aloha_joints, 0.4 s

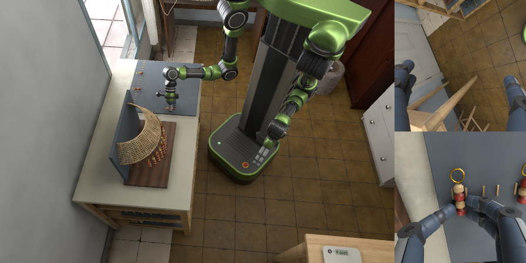R joints 29 -8 116 37 -91 117, 415 -332 25, 1 0 -100, -77 -64 -1, 14, tips 0 -16 145, 12 16 146, -12 15 146. L joints 8 -34 134 0 -108 0, 300 252 22, 52 7 -85, -84 -11 -53, 126, tips 0 75 145, 12 -74 147, -12 -74 146. Torso joints 595. Base. Camera 978 427 1340, -36 -35 -86, -70 71 0
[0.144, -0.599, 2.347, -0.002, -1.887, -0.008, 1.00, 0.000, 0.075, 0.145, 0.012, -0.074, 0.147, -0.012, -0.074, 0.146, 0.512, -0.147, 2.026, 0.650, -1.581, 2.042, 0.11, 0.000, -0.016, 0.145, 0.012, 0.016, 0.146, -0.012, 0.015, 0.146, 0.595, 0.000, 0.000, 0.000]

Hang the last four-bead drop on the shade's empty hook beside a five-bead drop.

[0.143, -0.599, 2.347, -0.002, -1.888, -0.008, 1.00, 0.000, 0.075, 0.145, 0.012, -0.074, 0.147, -0.012, -0.074, 0.146, 0.500, -0.125, 2.025, 0.647, -1.591, 2.064, 0.07, 0.000, -0.013, 0.143, 0.012, 0.013, 0.145, -0.012, 0.013, 0.145, 0.595, 0.000, 0.000, 0.000]
